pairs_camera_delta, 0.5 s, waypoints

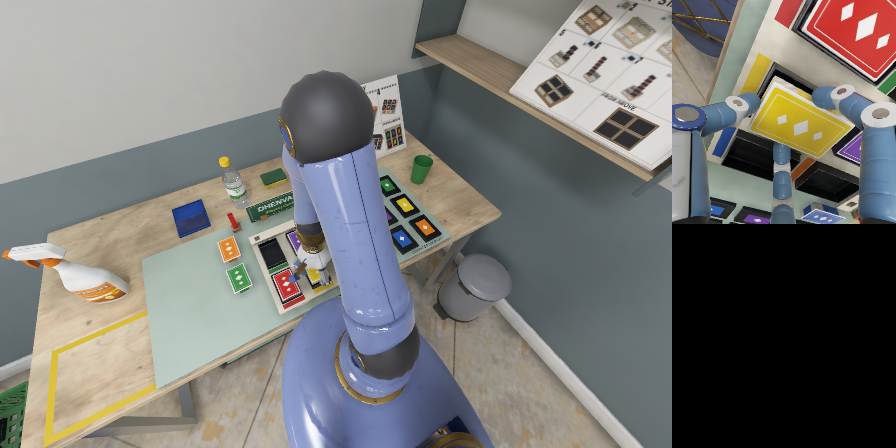R -56 140 784, 0 59 80, -48 -71 52, 55, tips 0 -32 145, 33 17 146, -34 17 147. Base. Camera 780, 0 -59 -81

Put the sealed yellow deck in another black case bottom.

position x=+0 y=+2 z=+5 rotation rx=+0.9 ry=+0.3 rz=-0.3 grip=-15 thumb thumb_x=+0 thumb_y=+2 thumb_z=-1 index index_x=-10 index_y=-3 index_z=-2 middle middle_x=+11 middle_y=-2 middle_z=-2 | base forward=+0 left=+0 turn_left=+0.0
